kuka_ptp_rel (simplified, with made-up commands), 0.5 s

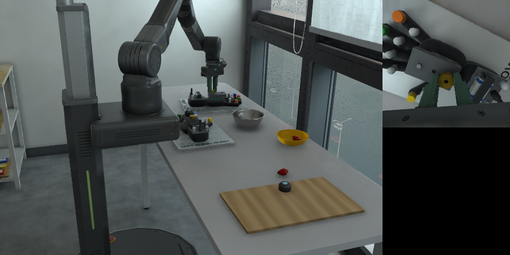R joints -53 66 63 0 52 -59, 487 460 90, 0 0 -100, -93 -38 0, 23. Torso joints 525. Base. Camera -165 -1411 637, 26 90 -35, 96 -28 0

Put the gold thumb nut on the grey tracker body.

PTP_REL {A1 0.10, A2 0.01, A3 -0.05, A4 0.38, A5 0.00, A6 62.50}
GRIP(0.0)
